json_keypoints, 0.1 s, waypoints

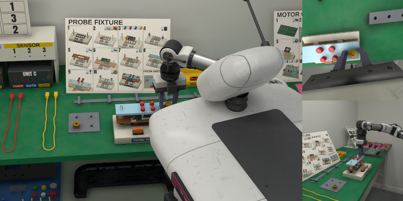R 681 -63 107, 1 -1 -100, -13 -99 0, 39. Camera -642 568 1205, 74 -32 -60, -37 -93 3
{"arm": {"points": [679.7, -62.8, 227.0, 684.8, -34.2, 106.9, 677.1, -92.7, 107.2]}}

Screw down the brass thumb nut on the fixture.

{"arm": {"points": [679.6, -63.8, 227.1, 673.4, -35.4, 107.0, 688.3, -92.4, 107.2]}}
